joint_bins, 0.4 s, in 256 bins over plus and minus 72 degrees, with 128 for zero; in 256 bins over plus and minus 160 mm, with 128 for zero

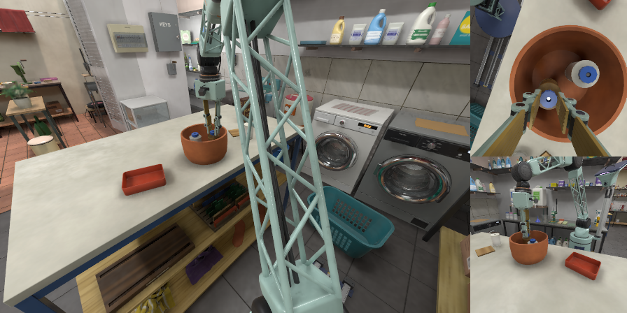R joints 28 29 86 0 65 47, 735 -378 149, 0 0 -100, 97 25 0, 34. Torso joints 144. Camera 44 147 527, 60 -59 -53, -70 -71 0

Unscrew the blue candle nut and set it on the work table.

128 128 127 128 129 66 37 128
